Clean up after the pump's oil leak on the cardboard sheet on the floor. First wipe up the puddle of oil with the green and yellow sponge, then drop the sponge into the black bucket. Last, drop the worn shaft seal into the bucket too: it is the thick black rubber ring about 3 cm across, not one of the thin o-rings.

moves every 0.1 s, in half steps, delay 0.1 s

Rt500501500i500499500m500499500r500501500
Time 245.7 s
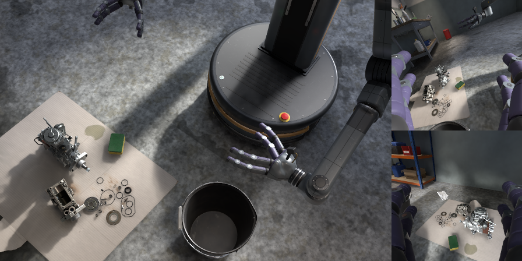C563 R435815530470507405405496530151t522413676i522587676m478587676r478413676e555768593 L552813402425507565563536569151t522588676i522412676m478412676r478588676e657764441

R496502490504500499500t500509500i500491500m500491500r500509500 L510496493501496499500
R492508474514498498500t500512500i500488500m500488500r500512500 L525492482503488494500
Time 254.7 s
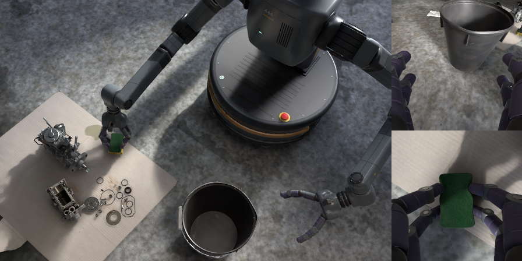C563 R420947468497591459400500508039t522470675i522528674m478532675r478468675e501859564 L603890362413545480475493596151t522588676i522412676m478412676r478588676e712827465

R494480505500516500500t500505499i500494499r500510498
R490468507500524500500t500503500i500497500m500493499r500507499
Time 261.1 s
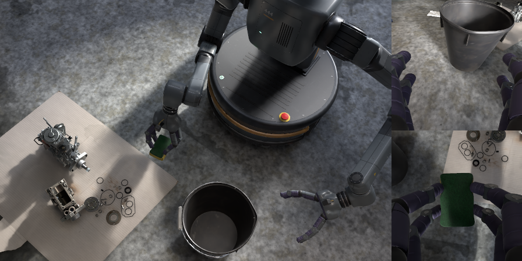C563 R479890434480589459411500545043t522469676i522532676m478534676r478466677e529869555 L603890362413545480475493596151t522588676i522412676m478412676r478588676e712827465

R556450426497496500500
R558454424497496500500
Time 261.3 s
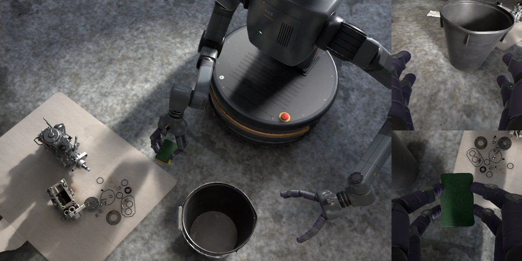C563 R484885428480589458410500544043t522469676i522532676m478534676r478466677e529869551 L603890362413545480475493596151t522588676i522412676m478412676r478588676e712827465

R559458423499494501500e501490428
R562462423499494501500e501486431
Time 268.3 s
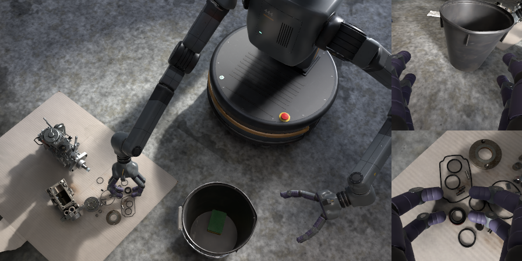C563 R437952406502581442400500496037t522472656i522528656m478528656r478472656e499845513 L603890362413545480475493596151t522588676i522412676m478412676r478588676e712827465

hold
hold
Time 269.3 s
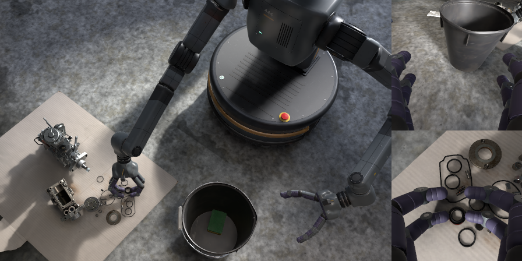C563 R437952406502582442400500496023t522478656i522521656m478523656r478477656e499845513 L603890362413545480475493596151t522588676i522412676m478412676r478588676e712827465

hold
R500496500t500502499i500496499m500494498r500506498
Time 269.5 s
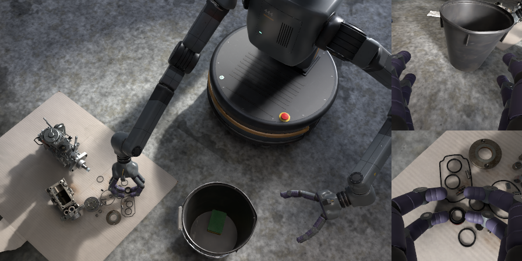C563 R437952406502582442400500496022t522478655i522519655m478523655r478477656e499845513 L603890362413545480475493596151t522588676i522412676m478412676r478588676e712827465

R500492500r500506498
R499486499t500502500m500493498r500507498
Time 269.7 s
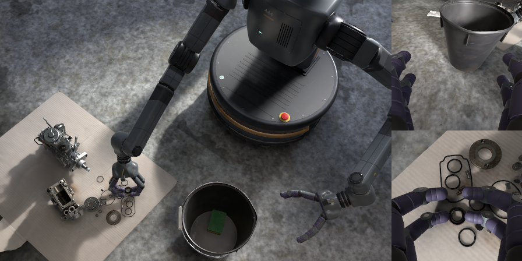C563 R437952406502582442400500496019t522478654i522517654m478522656r478478656e499845514 L603890362413545480475493596151t522588676i522412676m478412676r478588676e712827465

R499482499i500498499
R501472499t500502500i500498499m500492497r500508497
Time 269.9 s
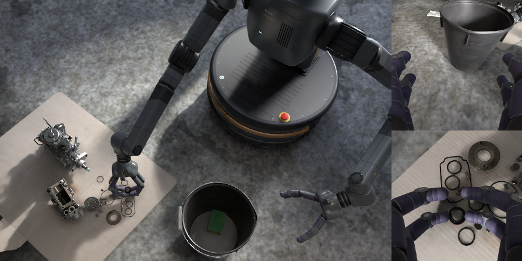C563 R437950406502582442400500496017t522480654i522516654m478522656r478478656e499846515 L603890362413545480475493596151t522588676i522412676m478412676r478588676e712827465

R504466499t500502499i500497498m500491496r500509496
R507454496i500498499e491516544
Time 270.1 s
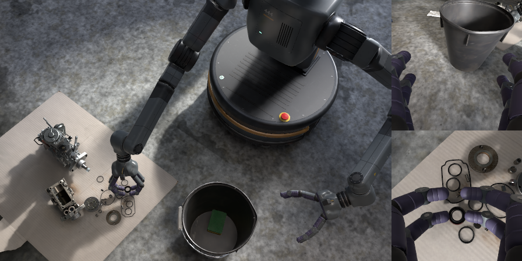C563 R437947406502582442400500496015t522480654i522515653m478522656r478478656e499848518 L603890362413545480475493596151t522588676i522412676m478412676r478588676e712827465

R514446495e491514544
R520444492
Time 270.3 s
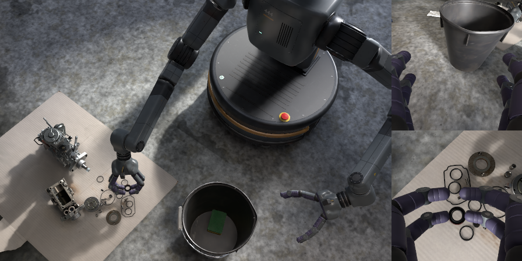C563 R438942405502582442400500496013t522481654i522514652m478522656r478478656e498850523 L603890362413545480475493596151t522588676i522412676m478412676r478588676e712827465

R523450489
R517472492
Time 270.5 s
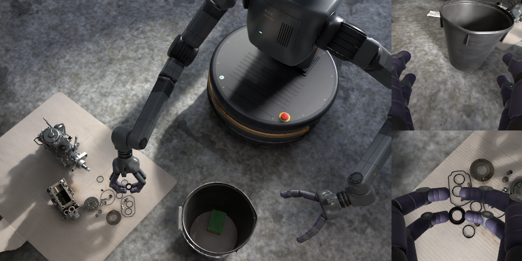C563 R441936404502582442400500496013t522482653i522513652m478522656r478478656e498851527 L603890362413545480475493596151t522588676i522412676m478412676r478588676e712827465

hold
hold
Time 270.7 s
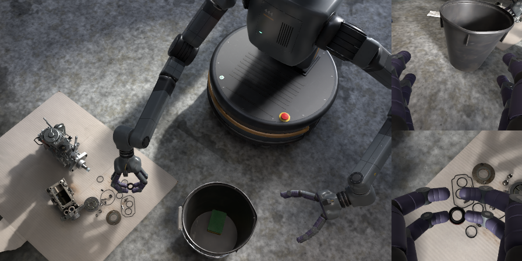C563 R442933404502582442400500496013t522482653i522513652m478522656r478478656e498852529 L603890362413545480475493596151t522588676i522412676m478412676r478588676e712827465

hold
hold
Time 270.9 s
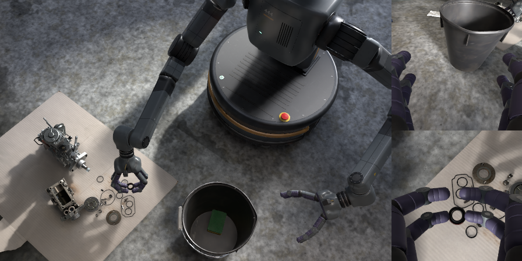C563 R442933404502582442400500496013t522482653i522513652m478522656r478478656e498852529 L603890362413545480475493596151t522588676i522412676m478412676r478588676e712827465

hold
hold
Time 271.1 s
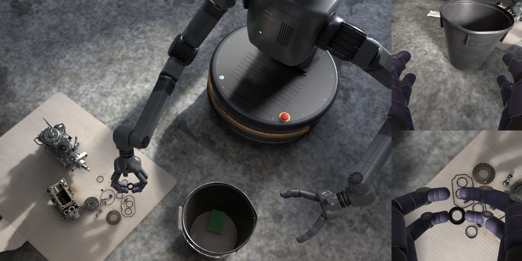C563 R442933404502582442400500496013t522482653i522513652m478522656r478478656e498852529 L603890362413545480475493596151t522588676i522412676m478412676r478588676e712827465

hold
hold
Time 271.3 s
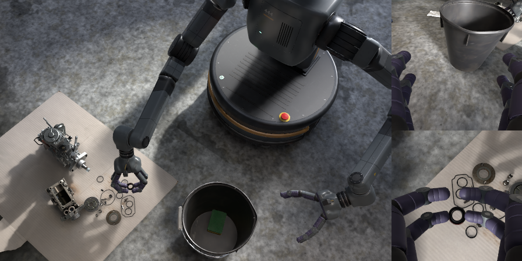C563 R442933404502582442400500496013t522482653i522513652m478522656r478478656e498852529 L603890362413545480475493596151t522588676i522412676m478412676r478588676e712827465

hold
R516476493
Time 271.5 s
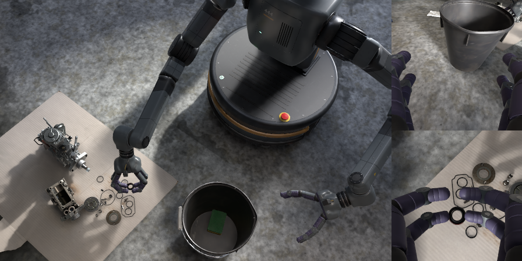C563 R442933404502582442400500496013t522482653i522513652m478522656r478478656e498852529 L603890362413545480475493596151t522588676i522412676m478412676r478588676e712827465

R532450487
R543430482503500500500
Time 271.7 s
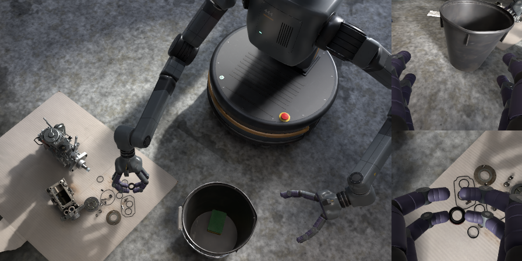C563 R444930402503581442400500496013t522482653i522513652m478522656r478478656e498853530 L603890362413545480475493596151t522588676i522412676m478412676r478588676e712827465

R550422478
R556416475503500500500
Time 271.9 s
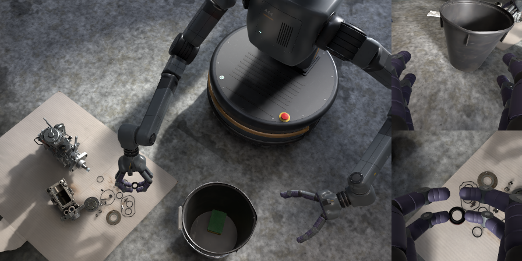C563 R449922400502582443400500496013t522482653i522513652m478522656r478478656e499854532 L603890362413545480475493596151t522588676i522412676m478412676r478588676e712827465

R558412474503500500500
R558410474503500500500
